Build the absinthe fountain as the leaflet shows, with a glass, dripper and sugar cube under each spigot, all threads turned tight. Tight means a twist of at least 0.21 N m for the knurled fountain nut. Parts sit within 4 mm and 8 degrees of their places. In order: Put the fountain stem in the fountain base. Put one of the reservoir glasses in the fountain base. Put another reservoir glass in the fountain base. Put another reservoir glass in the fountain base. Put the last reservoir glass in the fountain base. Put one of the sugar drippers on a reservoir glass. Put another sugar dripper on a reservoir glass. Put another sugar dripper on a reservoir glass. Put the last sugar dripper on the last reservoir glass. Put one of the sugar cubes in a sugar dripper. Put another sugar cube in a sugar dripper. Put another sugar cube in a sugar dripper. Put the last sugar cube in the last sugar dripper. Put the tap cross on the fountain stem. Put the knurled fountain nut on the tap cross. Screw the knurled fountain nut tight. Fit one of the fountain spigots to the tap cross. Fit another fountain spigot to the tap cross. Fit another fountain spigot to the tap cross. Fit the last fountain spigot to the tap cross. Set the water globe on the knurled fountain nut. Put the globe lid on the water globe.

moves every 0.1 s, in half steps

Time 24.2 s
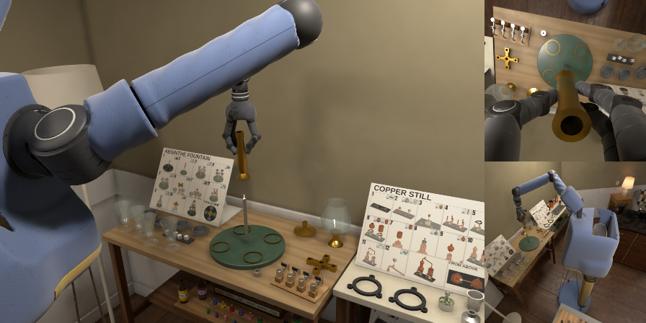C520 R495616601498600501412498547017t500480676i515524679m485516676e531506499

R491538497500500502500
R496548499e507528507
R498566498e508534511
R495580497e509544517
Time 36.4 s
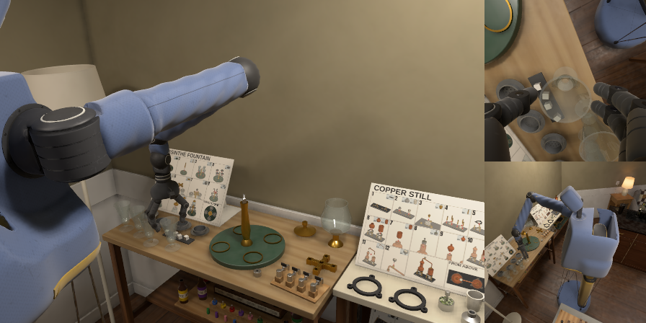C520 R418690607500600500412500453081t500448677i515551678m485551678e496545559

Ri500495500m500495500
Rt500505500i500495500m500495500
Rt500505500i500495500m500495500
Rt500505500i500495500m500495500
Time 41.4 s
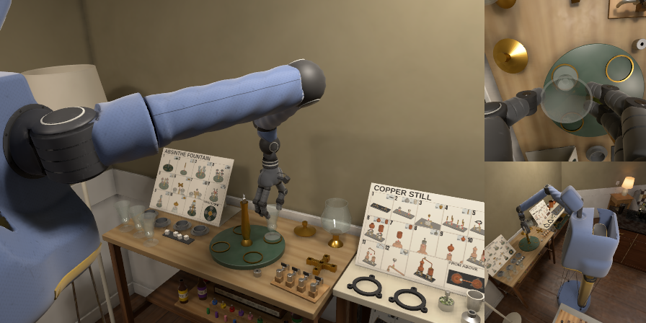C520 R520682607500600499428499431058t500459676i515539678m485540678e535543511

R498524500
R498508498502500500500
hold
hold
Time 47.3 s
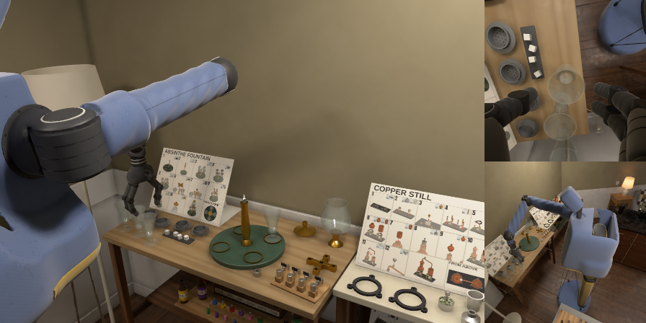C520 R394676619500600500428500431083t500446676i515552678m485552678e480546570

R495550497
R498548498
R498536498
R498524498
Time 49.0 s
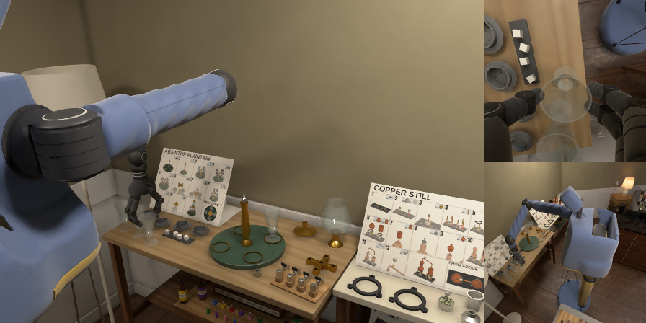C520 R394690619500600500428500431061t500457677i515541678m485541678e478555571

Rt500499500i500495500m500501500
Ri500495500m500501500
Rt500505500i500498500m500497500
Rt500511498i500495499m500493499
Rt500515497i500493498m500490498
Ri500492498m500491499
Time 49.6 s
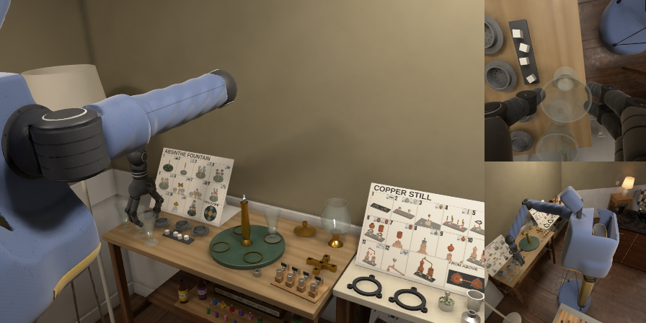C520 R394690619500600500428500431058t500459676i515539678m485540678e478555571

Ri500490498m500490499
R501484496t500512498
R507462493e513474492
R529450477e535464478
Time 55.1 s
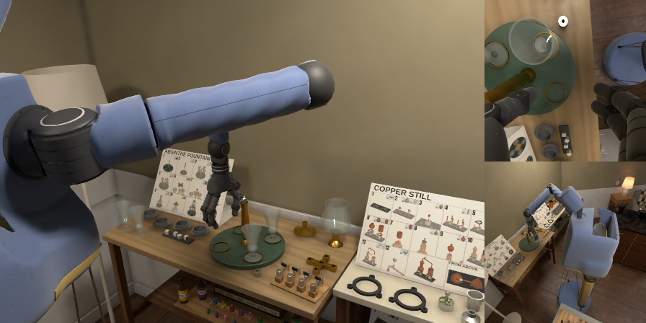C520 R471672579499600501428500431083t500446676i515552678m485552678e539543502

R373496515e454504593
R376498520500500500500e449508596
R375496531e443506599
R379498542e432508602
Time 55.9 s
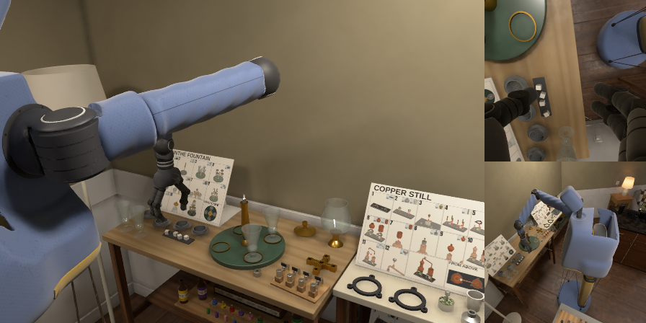C520 R421672599500600500428499431083t500446676i515552678m485552678e510544546

R396498572
R397498578e407508576
R400500579e406504570
R402498583
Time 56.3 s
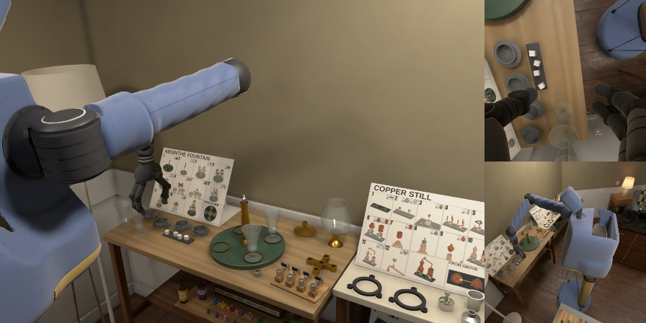C520 R400673616499600499428499431083t500446676i515552678m485552678e490546564

R406498584502500500500
R412498581
R425500571
R438500557e425508535
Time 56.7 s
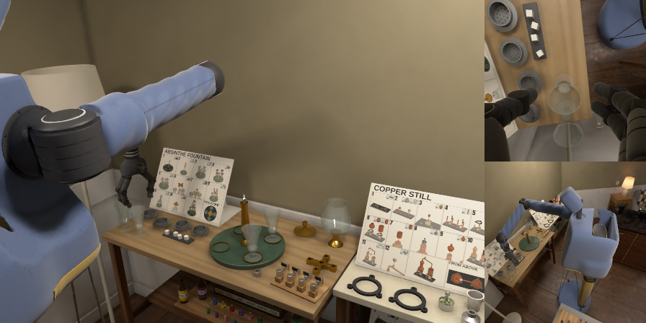C520 R383673633500600499428499431083t500446676i515552678m485552678e469549576

R461508537
R479514520
R493512505
hold
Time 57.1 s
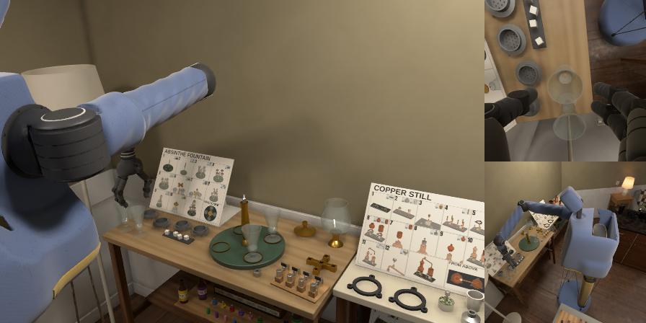C520 R379675637500600499428499431083t500446676i515552678m485552678e462550579

hold
hold
R494522499502500498500
R494544499
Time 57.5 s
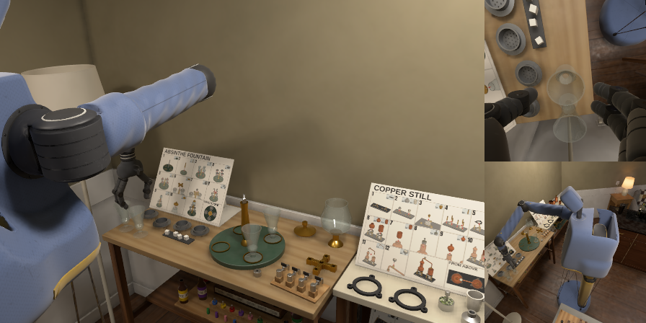C520 R378679637500600500428500431083t500446676i515552678m485552678e462551579

R494554499
R496548499
R498538498
R500526498
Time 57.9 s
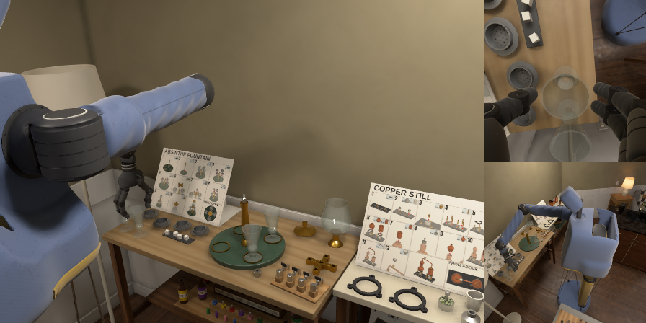C520 R378688637500600500428500431083t500446676i515552678m485552678e460558580

R498512498
hold
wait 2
Rt500505500i500495500m500495500
hold
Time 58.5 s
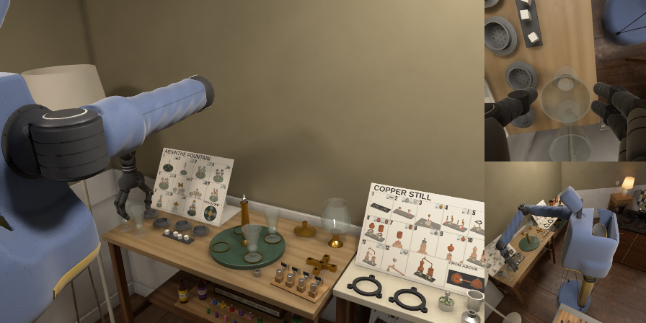C520 R378690637500600500428501431083t500447677i515552678m485552678e460560580

Rt500505500i500495500
Rt500505500i500495500m500495500
Rt500505500i500495500m500495500
Rt500505500i500495500m500495500
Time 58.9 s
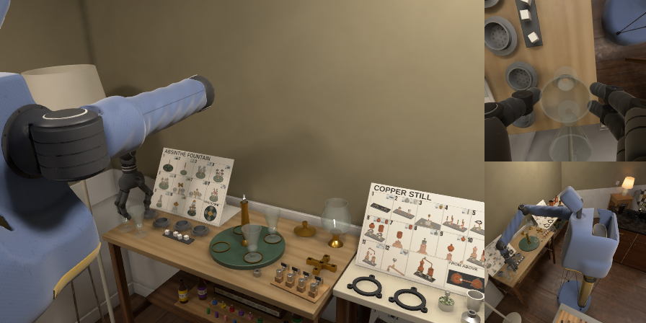C520 R378690637500600500428501431070t500453677i515545678m485546678e460560580

Rt500505500i500495500m500495500
Rt500505500i500495500m500495500
Rt500505500i500495500m500495500
Rt500499500i500495500m500495500
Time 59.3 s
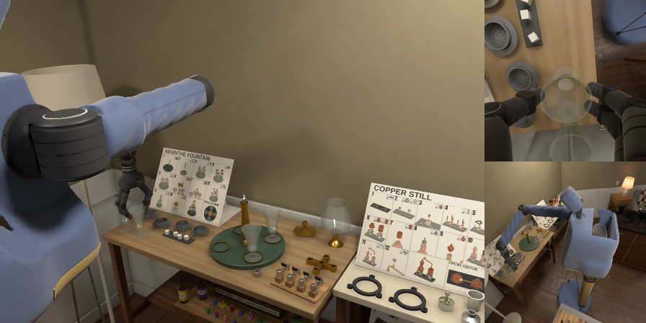C520 R378690637500600500428501431060t500458677i515540678m485541678e460560580

Rt500502500i500499500m500498500
Rt500507499i500496499m500496499
Rt500513498i500493499m500493499
Rt500514497i500491498m500491498
Ri500490498m500490498
Rm500489498
R500484498
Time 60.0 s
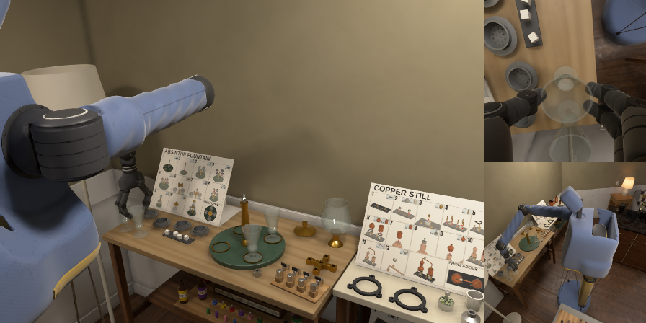C520 R378690637500600500428501431057t500460676i515539678m485540678e460560580

R504460497
R528444495
R564444494e553458477
R594454491e575460465
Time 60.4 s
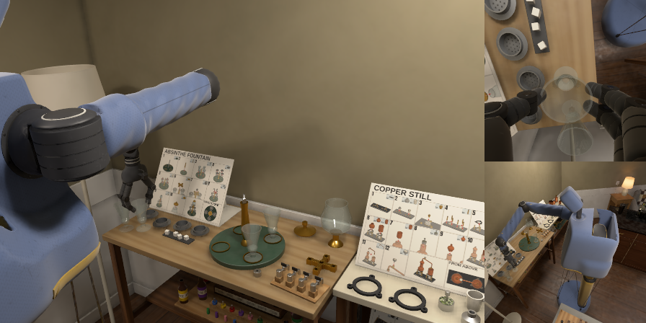C520 R385681636501600501428501431057t500460676i515539678m485540678e467553577

R610466490e579472461
R618478489e580484456
R614482489e579482453
R614486489e575486451
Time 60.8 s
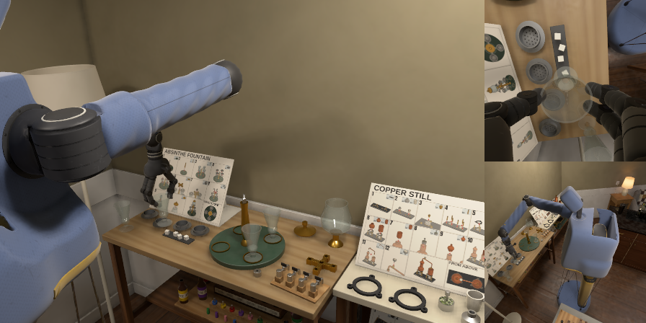C520 R410676634500600501428501431057t500460676i515539678m485540678e485547567

R614484491e573486450
R616490489e567490451
R616492489498500500500
R616492489
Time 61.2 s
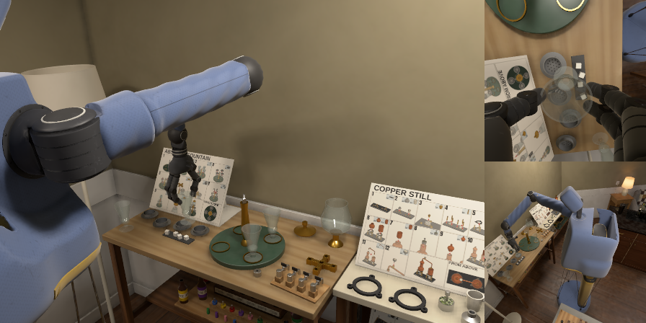C520 R435674632500600500428500431057t500460676i515539678m485540678e500544555

R618492489
R616494489e551496451
R616496489e547494452
R612496490e543500454
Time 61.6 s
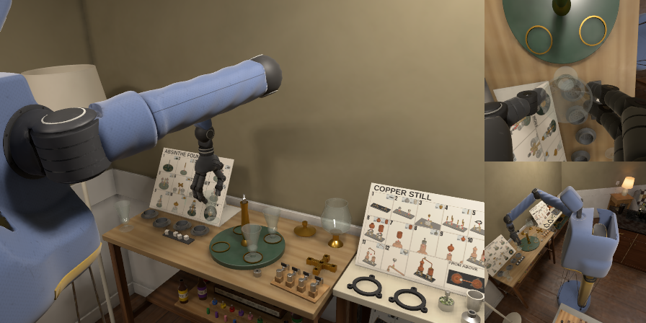C520 R462673630500600500428500431057t500460676i515539678m485540678e512543544

R610498490e540504457
R598502490e531502465
R584506492e522506474
R562510494e515514483
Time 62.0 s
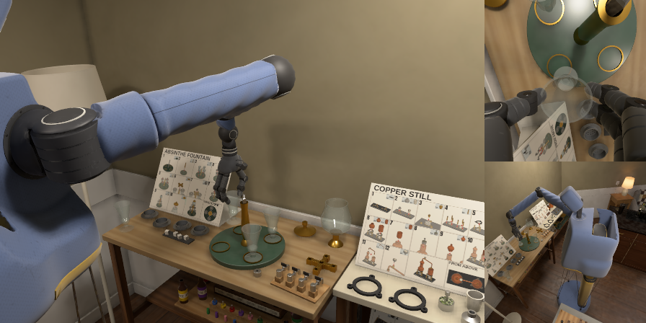C520 R483675628500600500428500431057t500460676i515539678m485540678e520543535

R536518496e509518492
R516516497e500516502
R504506497e497506505
Re498504502
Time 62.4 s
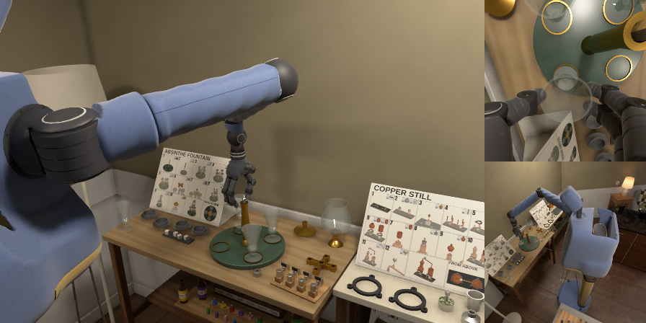C520 R489678628500600500428500431057t500460676i515539678m485540678e521544534

R496494499
hold
R496504499
R494522499
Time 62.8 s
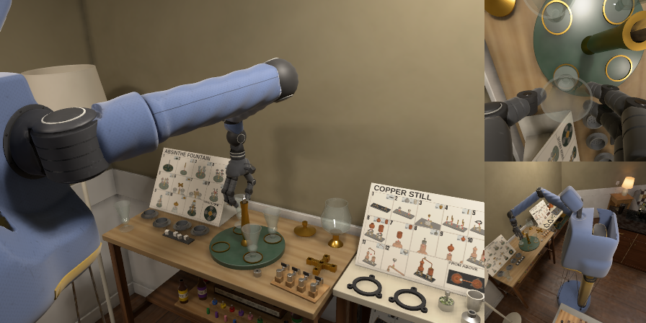C520 R489679627500600500428500431057t500460676i515539678m485540678e521545534

R492530499
R494526499
R496514499
hold
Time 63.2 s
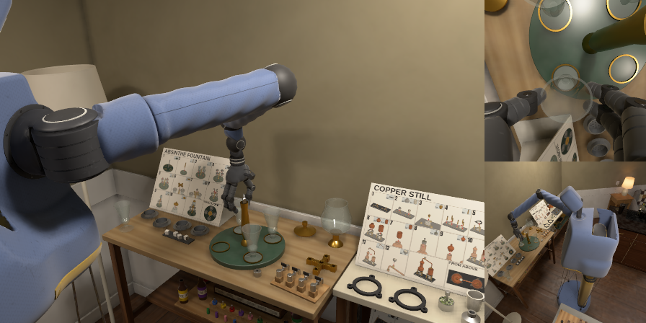C520 R488685628500600500428500431057t500460676i515539678m485540678e520548535

R498496498
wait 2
R498498498t500506499i500495499m500495499
Rt500501500i500499500m500499500
Rt500498500i500501500m500502500
Rt500497500i500503500m500503500
Rt500496500i500504500m500504500
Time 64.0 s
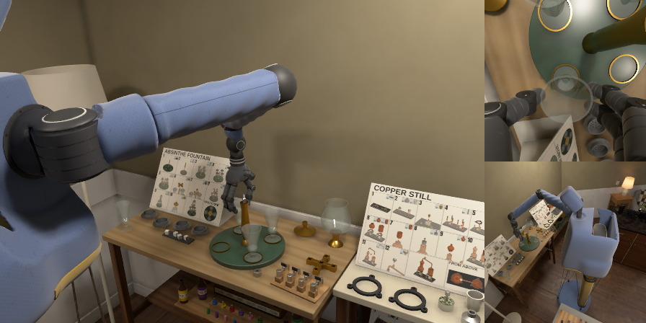C520 R488685628500600500428500431061t500458676i515541678m485542678e520549535

Rt500492500i500508500m500508500
Rt500489500i500511500m500511500
Ri500509500m500508500
Ri500505500
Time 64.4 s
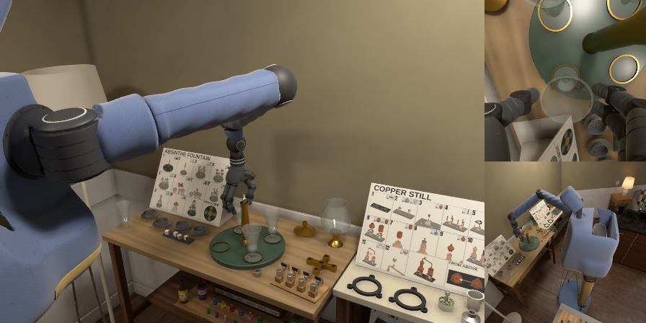C520 R488685628500600500428500431078t500449676i515549678m485550678e520549535

hold
R498482498
R498460498
R488446502
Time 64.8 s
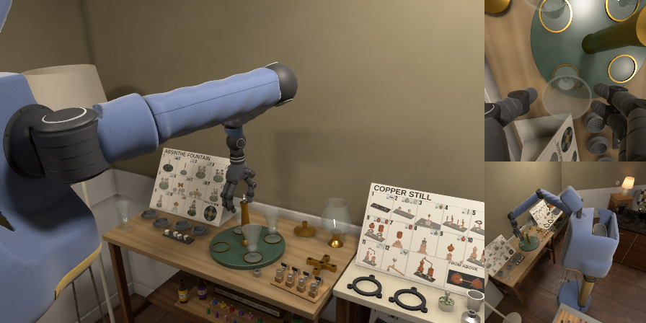C520 R489681628500600500428500431083t500446676i515552678m485552678e521547534

R470448503
R440458508e478478524
R409474515
R386488521
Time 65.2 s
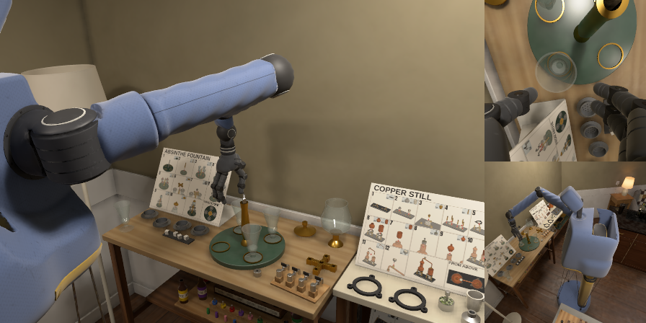C520 R480673629500600500428500431083t500446676i515552678m485552678e517542538

R380494522
R378496520e447510557
R379496518e441504558
R377494518
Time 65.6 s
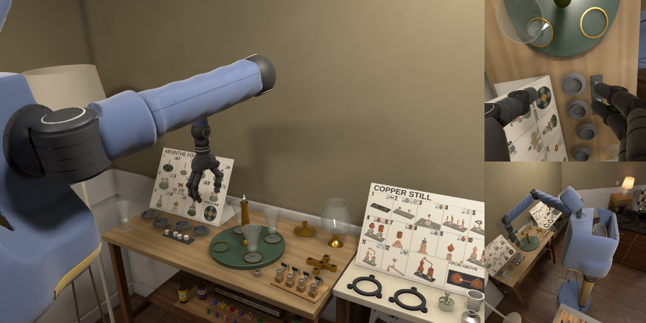C520 R452673635500600500428500431083t500446676i515552678m485552678e506542550

R378496520
R380498520
R378498520e426512557
R380498520e422512555
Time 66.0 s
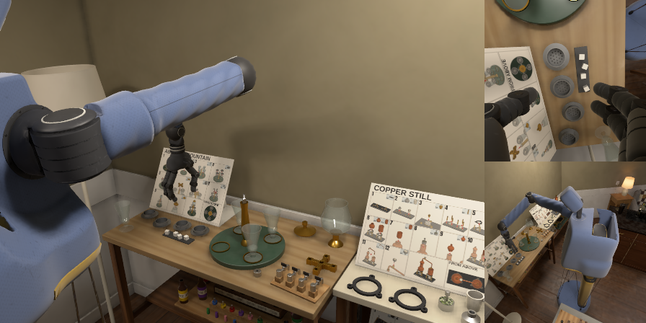C520 R426673639500600500428500431083t500446676i515552678m485552678e491545563

R378498520e416510554
R378498520e417518550
R378496520e416516546
R380498520e410516545
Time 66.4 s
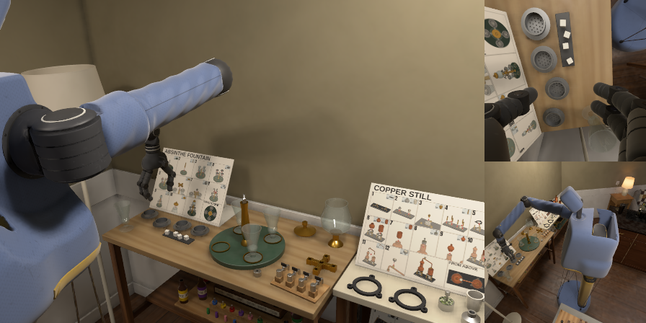C520 R403673643500600500428500431083t500446676i515552678m485552678e473547574

R379500518e406514542
R379500518
R384500519
R393498518e404502530
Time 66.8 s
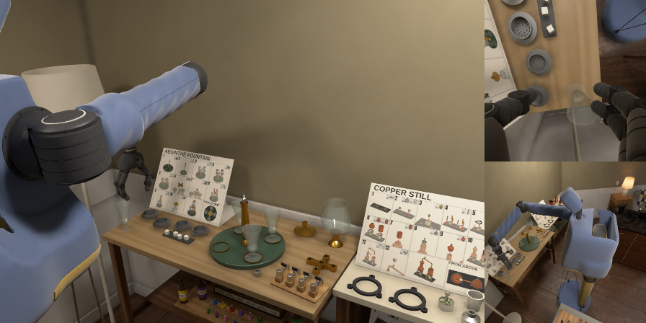C520 R375673649500600499428499431083t500446676i515552678m485552678e452549582

R411500513e411480523
R433502511e432486515
R460514505
R482514501
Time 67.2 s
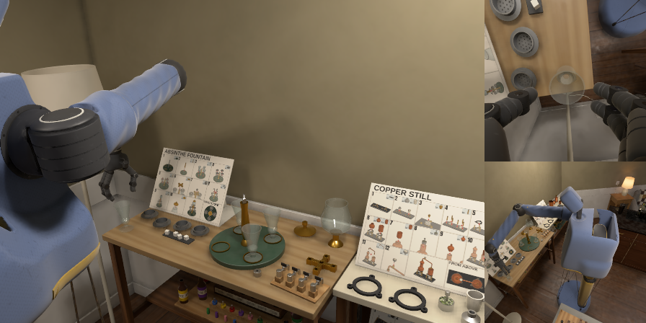C520 R361674651500600499428500431083t500446676i515552678m485552678e438547586

hold
hold
hold
hold
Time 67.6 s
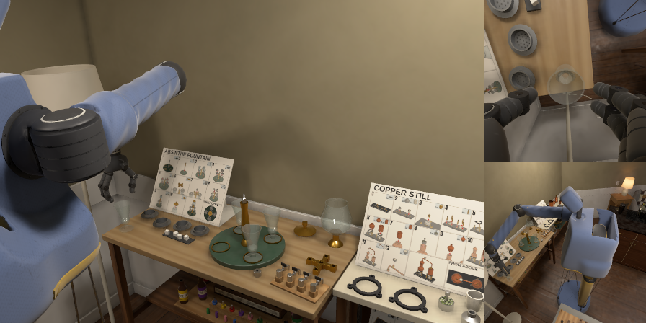C520 R360676651500600500428500431083t500446676i515552678m485552678e437548586

hold
R496520499
R496542499
R495552497
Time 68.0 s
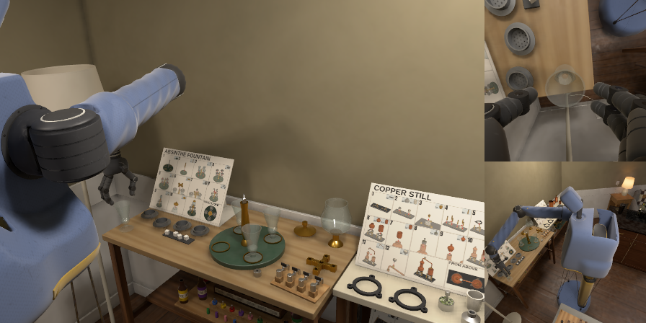C520 R359680651500600500428499431083t500446676i515552678m485552678e436551587

R498546498
R498538498502500500500
R498524498
R497512496
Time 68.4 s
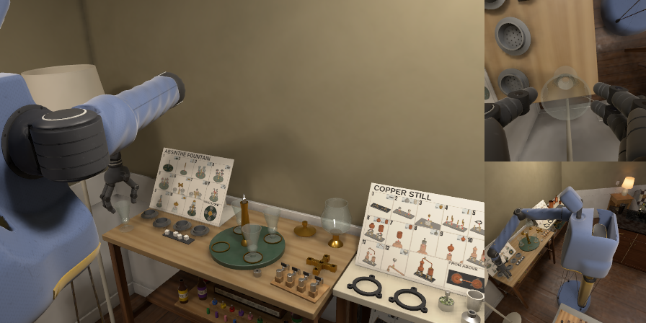C520 R359689651500600500428500431083t500446676i515552678m485552678e435557587

R497502496
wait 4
R500498498
hold
hold
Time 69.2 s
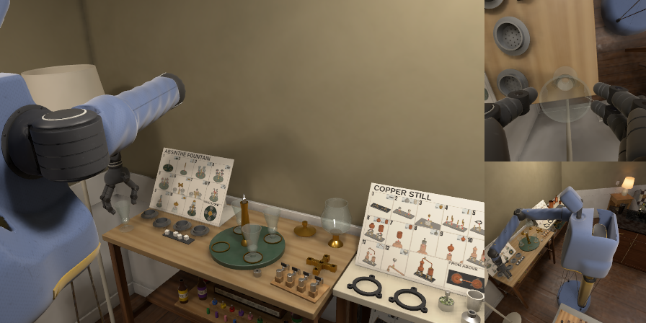C520 R359689651500600500428500431083t500446676i515552678m485552678e436557587

hold
Rt500505500i500495500m500495500
hold
Rt500505500i500495500
Rt500505500i500495500m500495500
Rt500505500i500495500m500495500
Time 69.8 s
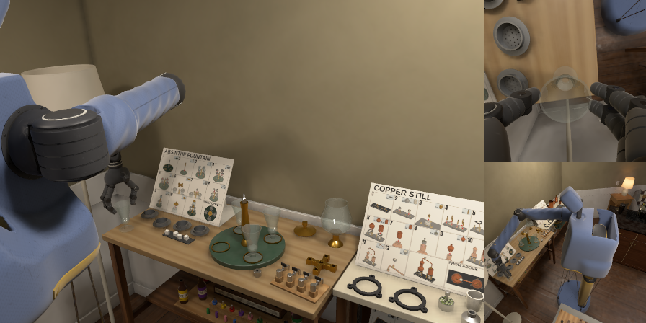C520 R359689651500600500428500431073t500451676i515547678m485547678e436557587

Rt500505500i500495500m500495500
Rt500505500i500495500m500495500
Rt500505500i500495500m500495500
Rt500501500i500495500m500495500
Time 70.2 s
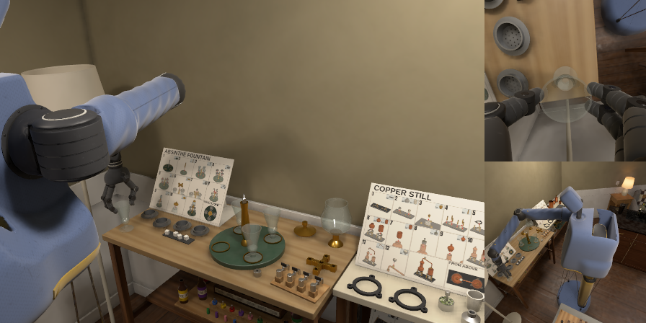C520 R359689651500600500428500431062t500457676i515541678m485542678e436557587

Rt500499500i500495500m500499500
Rt500501500i500499500
Rt500506499i500498499m500497499
Rt500511499i500495499m500493499
Rt500514497i500491498m500490498
Rt500512498
Rt500512497i500490498m500489498
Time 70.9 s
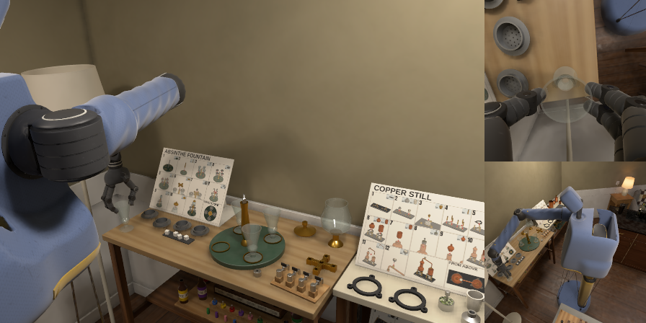C520 R359690651500600500428500431058t500459676i515539678m485540678e436558587

R503486495t500512498
R513466490
R539456477
R575460461e582464480
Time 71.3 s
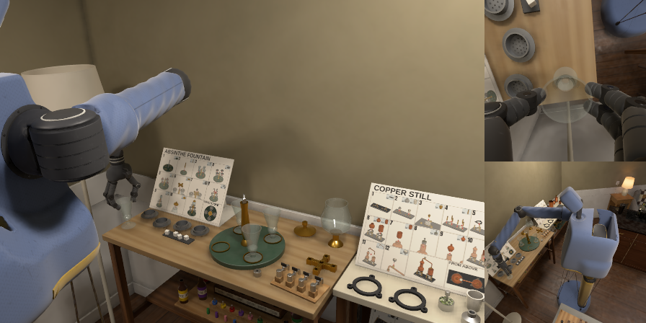C520 R365684648500600501428501431058t500459676i515539678m485540678e441554586

R601470449e601468471
R612478443e608474464
R614484441
R612478443
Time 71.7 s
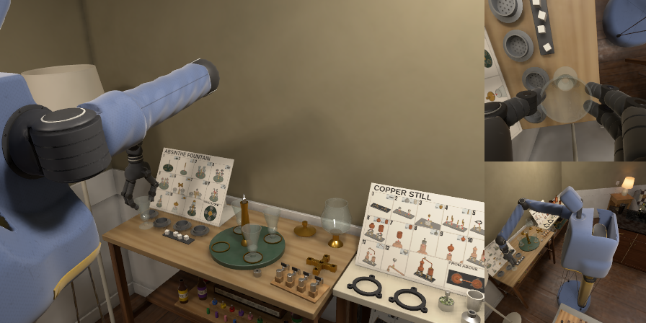C520 R389679636500600501428501431058t500459676i515539678m485540678e465547578

R610484441
R610484443e596480446
R610484443e592480442
R608486442e593484436
